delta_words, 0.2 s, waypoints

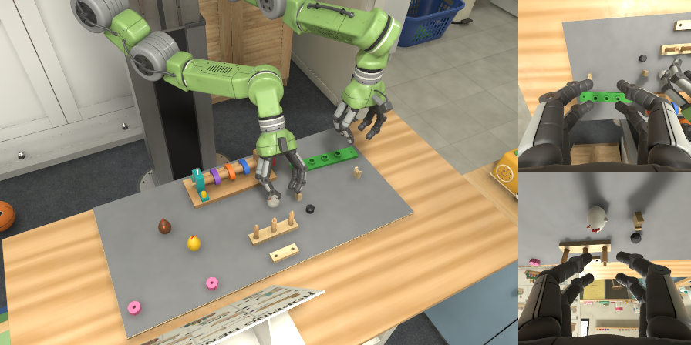R 77 765 624, 21 82 -53, 92 1 39, 34, tips 18 -25 146, 18 25 147, -18 25 147, -18 -25 147. L 249 666 722, 3 100 -8, -93 0 -35, 33, tips 18 25 147, 18 -25 147, -18 -25 147, -18 25 147. Base. Camera 869, 2 75 66, 100 -2 0

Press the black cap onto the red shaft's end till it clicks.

R right 70 down 30 near 1 tipnear 18 ccw 3 tipright 9 open 1t500500500i500500500m500500500r500500500 L right 15 up 6 away 16 tipaway 4 tipleft 2 close 1t500500500i500500500m500501500r500501500 B500500500
